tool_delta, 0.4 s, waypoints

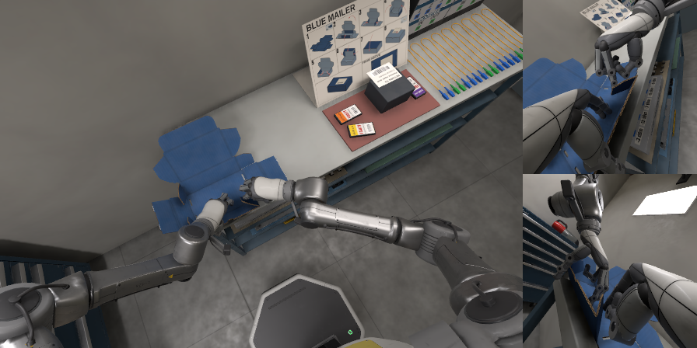R -110 859 258, -61 78 10, -77 -62 13, 0, tips 22 47 87, 19 51 134, 6 47 80, -11 43 71. L -185 889 193, 0 100 2, -22 2 -98, 89, tips 10 2 134, 26 -103 136, 7 -103 135, -11 -44 72. Base. Camera 1786, -6 93 36, 100 7 0

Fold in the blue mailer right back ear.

R444479464496501499500t500500500i500502500m500499500r500500500 L500501506497501500502t500500500m500496502r500500499 B500500500
